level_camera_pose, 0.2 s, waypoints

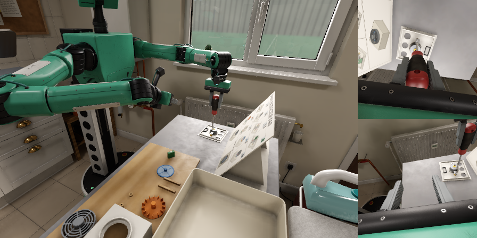R -38 291 719, 39 46 80, 90 -1 -44, 56. L 187 339 799, 0 100 0, -89 1 46, 33. Base. Camera 525, 1 47 88, 100 -3 0
R491573430539546580590499456056 L547585450500600500411501546033 B500500500

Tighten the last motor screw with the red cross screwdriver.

L547585450500600500400500502000
